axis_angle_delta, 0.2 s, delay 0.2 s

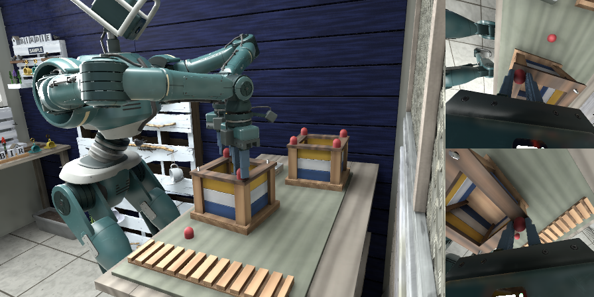R 482 -74 173, 0 0 -100, 82 -57 1, 24. L 360 86 172, 0 1 -100, 100 -3 0, 24. Base. Camera 820 -773 451, -47 84 -27, 88 47 -6

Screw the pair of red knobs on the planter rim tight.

right position: 0.0 0.0 0.0; rotation: 0.02 0.01 -1.00 22.4; gripper: 1.6
left position: 0.0 0.0 0.0; rotation: -0.01 0.01 -1.00 22.3; gripper: 1.5
base: 0.0 0.0 0.0
